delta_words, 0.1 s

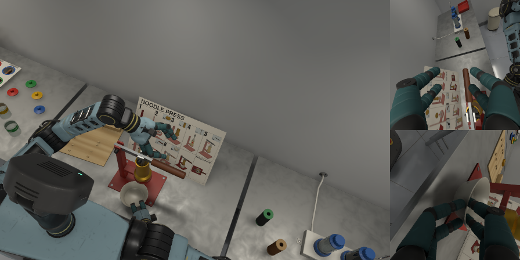R -85 1233 404, -28 68 67, -26 -73 63, 0, tips 19 9 122, 19 23 132, -19 23 133, -19 7 119. L 8 826 489, 73 68 -7, -42 37 -83, 52, tips 19 34 131, 19 -34 131, -19 -34 131, -19 35 132. Base. Camera 1281, 11 82 56, 99 -13 0

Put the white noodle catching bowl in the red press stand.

R right 1 away 4 tipaway 0 open 1t500505497i500492498m500498500r500500500 L right 0 open 1t500500500i500499500m500500500r500500500 B500500500
